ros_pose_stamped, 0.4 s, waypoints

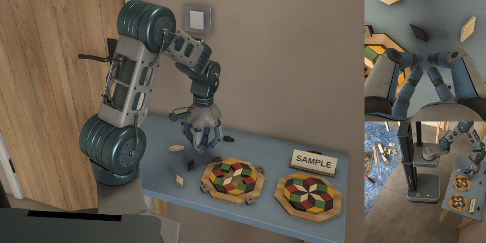R 504 -144 866, 0 0 -100, 96 -28 0, 20, tips 0 -19 157, 19 0 158, 0 19 157, -19 0 157. Base. Camera -432 -164 1626, 81 7 -58, 8 -100 -1
pose: {position: {x: 0.5041, y: -0.1441, z: 0.8664}, orientation: {x: -0.802, y: -0.598, z: 0.002, w: 0.000}}
gripper: {position: 0.0196}
thumb: {thumb_x: 0.0000, thumb_y: -0.0192, thumb_z: 0.1574}
index: {index_x: 0.0194, index_y: 0.0000, index_z: 0.1576}
middle: {middle_x: 0.0000, middle_y: 0.0194, middle_z: 0.1574}
ring: {ring_x: -0.0194, ring_y: 0.0000, ring_z: 0.1574}
base: {forward: 0.0000, left: 0.0000, turn_left: 0.000}

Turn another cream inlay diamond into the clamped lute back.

pose: {position: {x: 0.5544, y: -0.0562, z: 0.8626}, orientation: {x: -0.893, y: -0.450, z: 0.000, w: -0.001}}
thumb: {thumb_x: 0.0000, thumb_y: -0.0193, thumb_z: 0.1574}
index: {index_x: 0.0193, index_y: 0.0000, index_z: 0.1576}
middle: {middle_x: 0.0000, middle_y: 0.0196, middle_z: 0.1574}
ring: {ring_x: -0.0195, ring_y: 0.0000, ring_z: 0.1574}
base: {forward: 0.0001, left: 0.0000, turn_left: 0.000}
